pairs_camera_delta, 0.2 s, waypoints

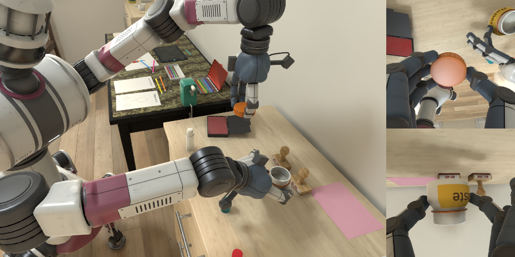R 199 129 619, 71 22 67, -49 -53 69, 55, tips 0 -40 145, 23 88 140, 0 32 146, -23 88 140. L 131 -54 640, 0 79 61, 4 61 -79, 47, tips 0 30 144, 23 -26 146, 0 -35 147, -23 -25 146. Camera 1391, 0 -80 -61

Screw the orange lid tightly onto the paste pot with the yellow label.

R: position x=-17 y=-37 z=+4 rotation rx=+0.0 ry=+1.6 rz=+1.2 grip=-14 thumb thumb_x=+0 thumb_y=+28 thumb_z=-7 index index_x=+0 index_y=-7 index_z=+4 middle middle_x=+0 middle_y=-39 middle_z=-16 ring ring_x=+0 ring_y=-7 ring_z=+4 | L: position x=+5 y=-2 z=+3 rotation rx=+0.1 ry=+0.1 rz=-0.2 grip=-14 thumb thumb_x=+0 thumb_y=-24 thumb_z=-9 index index_x=+0 index_y=+12 index_z=-3 middle middle_x=+0 middle_y=+21 middle_z=-5 ring ring_x=+0 ring_y=+11 ring_z=-3
